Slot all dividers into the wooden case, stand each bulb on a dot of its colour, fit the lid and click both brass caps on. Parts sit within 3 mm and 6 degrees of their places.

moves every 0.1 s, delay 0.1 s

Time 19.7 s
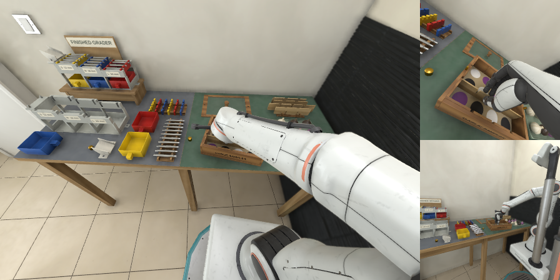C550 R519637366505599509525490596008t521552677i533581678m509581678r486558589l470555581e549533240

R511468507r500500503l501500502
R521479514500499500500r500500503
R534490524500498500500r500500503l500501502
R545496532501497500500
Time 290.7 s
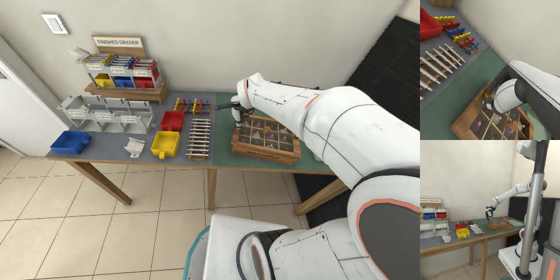C551 R531635384511599499499501600004t522547676i522583678m509562597r486557587l470557578e540535255

R500499499
R500498499m500500496r500501496l500501497
hold
Rm500501496r499501497l500501497
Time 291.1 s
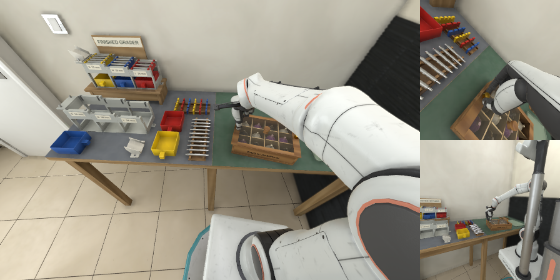C551 R530635384511599499499502600004t522547676i522583678m509562593r486558582l469559574e540535255

hold
Rm500501498r500502499
hold
Rm500501499r500502499
Rt500507498i501491497
Rt500502499i500497499r499500500
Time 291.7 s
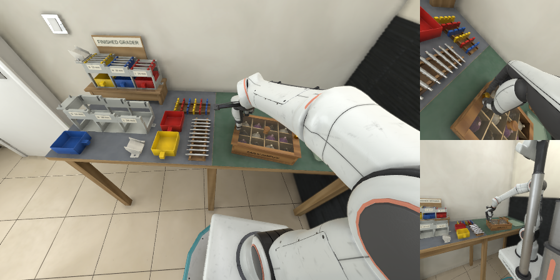C551 R530635384511599498499502600007t521546676i522585679m510564590r486559580l469559572e540535255

Rt500499500i500501500m500499501r500499500
Rt500499500i500501500
R501498499t500498500i500501500
Rt500497500i500502500
Rt500494500i499507499m500499502r500499502l500499502
Rt500490500i499513499m500497505
Ri499511499m499499511r500498508l501497507
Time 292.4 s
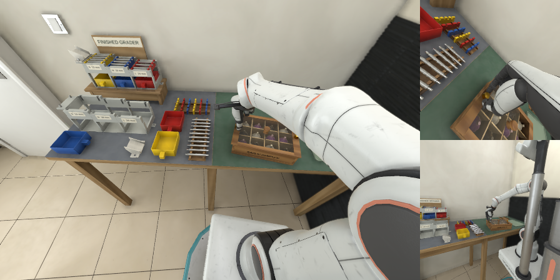C551 R531635384511599498499502600013t521541676i522590678m510563591r486559581l469559573e540535255

Rt500496500i500505500r500499506l501498505
R500498499m500501506l502497505
R500494499m500500503r500500503l501498504
R500487499t500496500i499503500m500500503
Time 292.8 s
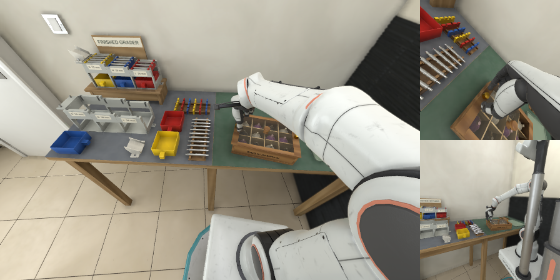C551 R530635383511599498499502600023t521535676i522598678m509562601r486557587l470555579e540535254

R501477500t500491500i499508500m500500503r500500503l500500503
R501468499t500486500i500513500m500501503r500500503
R500460493r499500503l500501502
R500457485r499500503l500501502
